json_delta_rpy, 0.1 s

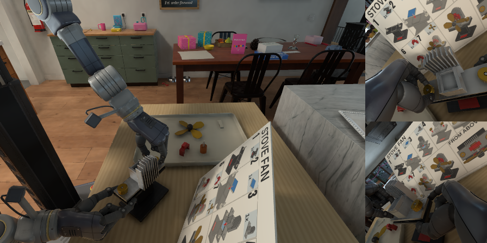R 539 -63 84, 15 97 -18, 99 -15 -1, 29, tips 14 18 124, 14 78 125, 6 45 63, -10 43 56, -22 41 51. L 558 54 114, -1 0 -100, -99 -12 1, 6, tips 16 -32 123, 15 -63 125, 6 -44 66, -10 -41 58, -21 -41 53. Base. Camera 801 -249 497, -37 74 -56, 90 45 -1

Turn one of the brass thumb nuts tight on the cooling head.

{"right": {"grip": 0.14}, "left": {"position": {"x": 0.5, "y": -0.7, "z": 0.1}, "rotation": {"roll": -0.2, "pitch": 0.4, "yaw": -11.9}, "grip": 0.00, "thumb": {"thumb_x": -1.0, "thumb_y": 6.0, "thumb_z": 2.1}, "index": {"index_x": -0.6, "index_y": -6.5, "index_z": 2.1}}}
